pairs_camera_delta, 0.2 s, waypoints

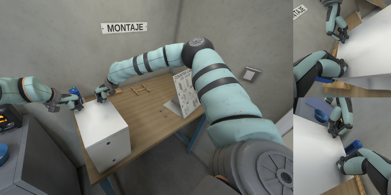R -214 25 574, -4 79 61, -97 -18 17, 0, tips 29 57 83, 17 35 53, 5 34 54. L -313 63 519, -2 78 62, -36 58 -74, 0, tips 29 -57 83, 18 -36 53, 4 -34 54. Base. Head -35 35. Camera 583, 3 -79 -61

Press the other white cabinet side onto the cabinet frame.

R: position x=+0 y=+13 z=+12 rotation rx=+0.2 ry=+0.9 rz=-1.5 thumb thumb_x=+1 thumb_y=-21 thumb_z=+16 index index_x=+0 index_y=+0 index_z=+0 middle middle_x=+0 middle_y=+0 middle_z=+0 | L: position x=+0 y=+14 z=+11 rotation rx=-1.4 ry=-0.4 rz=+0.9 thumb thumb_x=+3 thumb_y=+20 thumb_z=+16 index index_x=+0 index_y=+0 index_z=+1 middle middle_x=+1 middle_y=+0 middle_z=-1 | base forward=+0 left=+0 turn_left=+0.0 | head pan=-0.1 tilt=+0.0
